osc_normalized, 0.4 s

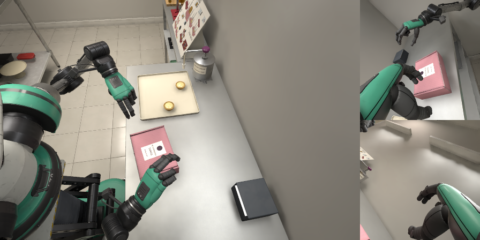R 492 -17 185, 79 43 -45, 25 44 86, 60, tips 15 10 124, 23 84 125, 7 85 125, -10 40 66, -21 39 60. L 345 244 182, 10 -7 -99, -46 88 -11, 60, tips 15 -9 124, 24 -85 126, 6 -84 125, -9 -40 66, -21 -39 60. Base. Camera 467 -219 740, 12 56 -82, 99 -16 3

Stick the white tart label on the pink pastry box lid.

[0.000, 0.000, 0.000, 0.000, 0.000, 0.000, -0.24, 0.000, 0.000, 0.000, 0.000, 0.000, 0.000, 0.000, 0.000, 0.000, 0.000, 0.000, 0.000, 0.000, 0.000, 0.000, -0.043, 0.094, 0.035, -0.001, -0.006, 0.040, -0.26, 0.000, 0.000, 0.000, 0.000, 0.000, 0.000, 0.000, 0.000, 0.000, 0.000, 0.000, 0.000, 0.000, 0.000, 0.000, 0.000, 0.000, 0.000]
